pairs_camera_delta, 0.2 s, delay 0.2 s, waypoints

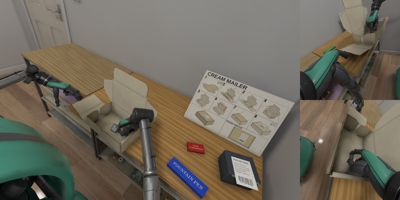R -108 178 678, -4 85 52, -59 -45 67, 0, tips 33 78 95, 29 110 121, 5 40 64, -10 38 59, -22 38 54. L -454 10 803, 22 90 38, -95 28 -12, 96, tips 15 12 123, 24 -105 124, 7 -107 125, -9 -40 66, -21 -39 60. Base. Camera 1354, 14 -77 -62

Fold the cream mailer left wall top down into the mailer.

R: position x=+2 y=+16 z=+7 rotation rx=-3.7 ry=+1.6 rz=-2.4 thumb thumb_x=+0 thumb_y=+0 thumb_z=+0 index index_x=-4 index_y=-13 index_z=+4 middle middle_x=+0 middle_y=+0 middle_z=+0 ring ring_x=+0 ring_y=+0 ring_z=+0 little little_x=+0 little_y=+0 little_z=+0 | L: position x=+23 y=-2 z=-12 rotation rx=+0.7 ry=+0.3 rz=+0.7 thumb thumb_x=+0 thumb_y=+0 thumb_z=+0 index index_x=+0 index_y=+0 index_z=+0 middle middle_x=+0 middle_y=+0 middle_z=+0 ring ring_x=+0 ring_y=+0 ring_z=+0 little little_x=+0 little_y=+0 little_z=+0 | base forward=+0 left=+0 turn_left=+0.0
